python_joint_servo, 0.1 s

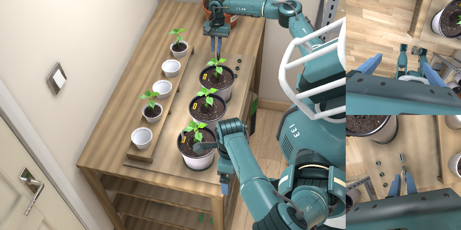R joints 97 67 -106 59 -71 86 -99, 483 -523 955, 0 21 -98, 100 0 0, 16. L joints 163 43 -133 132 -43 75 -118, 279 178 1125, 0 0 -100, -1 -100 0, 110. Torso joints 402. Base. Camera 174 730 2111, 26 -57 -78, -95 -29 -11
right.servo_j([1.694, 1.162, -1.842, 1.035, -1.235, 1.494, -1.727])
right.gripper.move(0.016)
left.servo_j([2.840, 0.758, -2.318, 2.312, -0.757, 1.308, -2.057])
left.gripper.move(0.110)
torso.move(0.402)
base.move(0.000, 0.000, 0.000)

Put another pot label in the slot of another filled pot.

right.servo_j([1.673, 1.164, -1.842, 1.045, -1.232, 1.469, -1.724])
right.gripper.move(0.013)
